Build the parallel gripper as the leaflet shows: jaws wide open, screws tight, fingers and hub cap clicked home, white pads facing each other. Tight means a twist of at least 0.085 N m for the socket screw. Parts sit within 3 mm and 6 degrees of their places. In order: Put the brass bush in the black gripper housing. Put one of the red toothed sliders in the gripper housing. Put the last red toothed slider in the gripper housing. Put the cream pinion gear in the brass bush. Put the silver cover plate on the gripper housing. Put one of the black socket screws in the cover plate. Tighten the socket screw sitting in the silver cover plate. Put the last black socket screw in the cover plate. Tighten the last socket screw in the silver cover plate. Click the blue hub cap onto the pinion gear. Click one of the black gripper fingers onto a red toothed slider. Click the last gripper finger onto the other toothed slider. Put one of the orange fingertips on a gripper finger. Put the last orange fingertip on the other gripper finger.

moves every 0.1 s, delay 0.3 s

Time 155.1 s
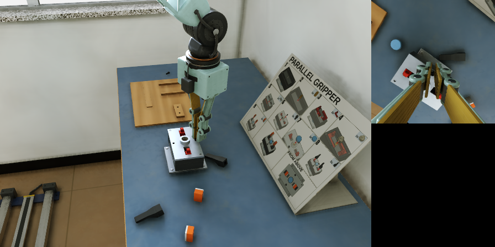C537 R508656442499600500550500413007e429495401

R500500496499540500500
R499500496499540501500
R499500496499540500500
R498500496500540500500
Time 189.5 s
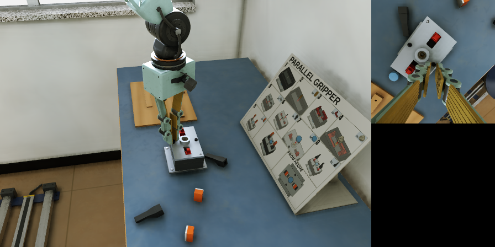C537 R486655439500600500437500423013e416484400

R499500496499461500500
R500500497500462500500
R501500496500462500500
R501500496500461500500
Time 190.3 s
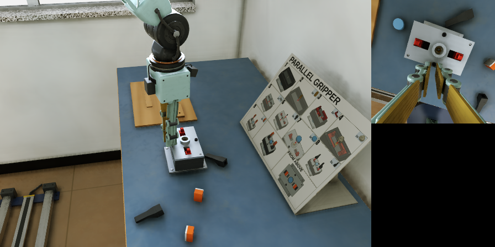C537 R486655435500600500550500414013e416483398

R504500497499462500500
R503500499500461500500
R503500499500461500500
R504500499500461500500
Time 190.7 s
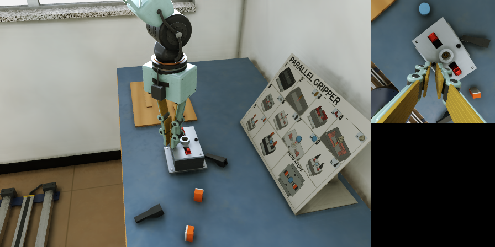C537 R487655434500600500591500458013e417484397

R504500500500466500487
R502500501500482500500
hold
R500500500500500499500
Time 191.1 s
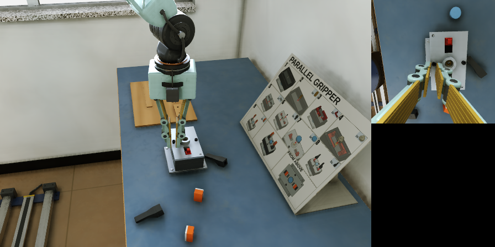C537 R489655434500600500599500514012e418484397

hold
hold
R499500500500505501500
R498500500500520500500
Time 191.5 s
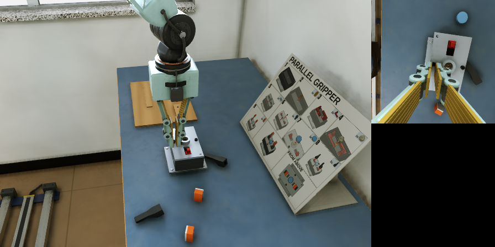C537 R489655434500600500598500519007e418484397

R496501500500534500500
R496501501500539500500
R496501501501538501500
R497501502501538501500
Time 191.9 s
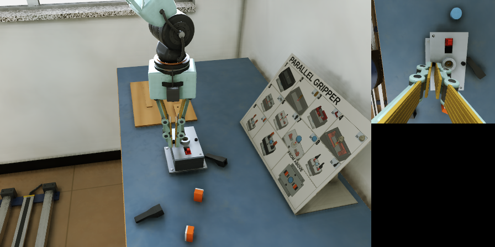C537 R488655434501600500599499489007e417483397

R497501502501539501500
R497500503500539501500
R498500503501539501500
R498500503501538501500
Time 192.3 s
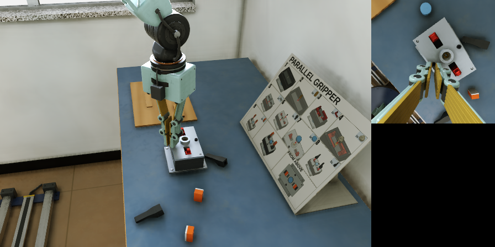C537 R487655435501600500576499435007e416483398

R499500504501538501500
R499501504501539500500
R500501504501539500500
R500501504501539500500
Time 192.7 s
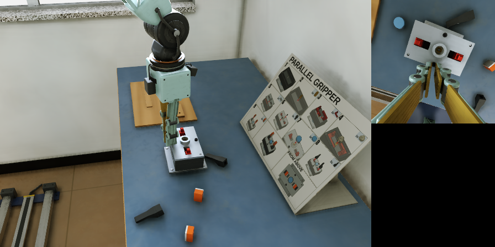C537 R486655436500600499525499403007e416483399

R501500504501539500500
R502501503501538500500
R502501503501538500500
R503501503501539499500
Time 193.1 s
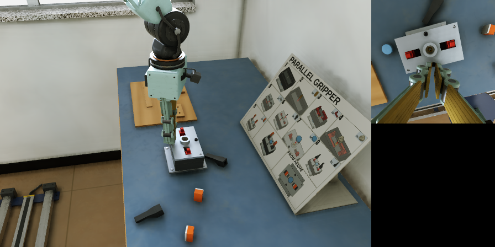C537 R486655438500600499465499406007e416484400

R503501502501539499500
R503500502501539500500
R504500501501539500500
R503501501500530499510
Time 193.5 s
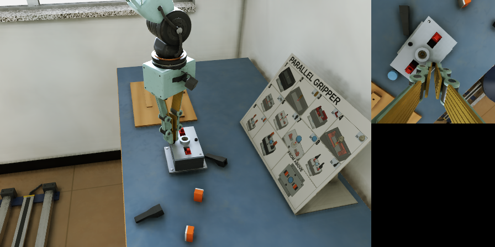C537 R487655439500600499418499443007e417485400

R501501500500513499505
hold
hold
R499499500500491499500
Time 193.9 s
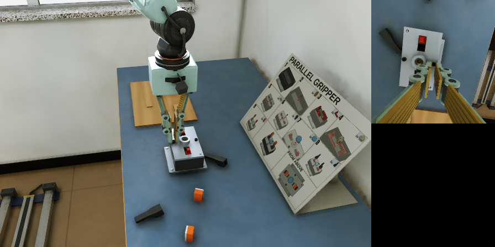C537 R488656440499600499402499482016e418485401

R498499500500475499500
R497499499500464500500
R497500498500461500500
R497500497500461500500
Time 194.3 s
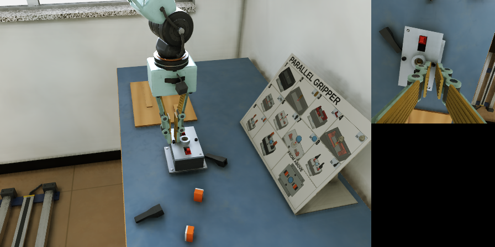C537 R487655440500600500407500464012e417485400

R497500497500461500500
R498501497500461501500
R498500496500461501500
R499500496500461500500
